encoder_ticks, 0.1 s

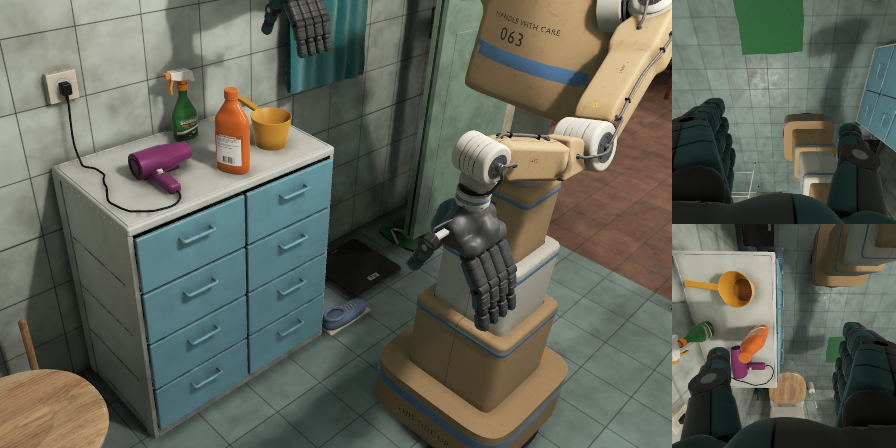R joints 6 99 105 -80 93 106, 388 -531 1236, 0 0 -100, 0 100 0, 156, tips 0 -96 181, 43 93 184, 14 93 184, -14 93 184, -43 93 184. L joints 50 13 58 15 -106 98, 653 241 1025, 0 0 -100, 0 -100 0, 156, tips 0 97 180, 43 -93 183, 14 -93 183, -14 -93 183, -43 -93 183. Torso joints 682. Camera 1528 740 1792, -61 -57 -55, -71 70 6
2113,3174,3241,1137,3104,3259,156,0,-96,181,43,93,184,14,93,184,-14,93,184,-43,93,184,2616,2200,2709,2223,839,3158,156,0,97,180,43,-93,183,14,-93,183,-14,-93,183,-43,-93,183,682

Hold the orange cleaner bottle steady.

2120,3165,3240,1132,3114,3260,156,0,-96,181,43,93,184,14,93,184,-14,93,184,-43,93,184,2616,2200,2709,2222,838,3158,156,0,97,180,43,-93,183,14,-93,183,-14,-93,183,-43,-93,183,682
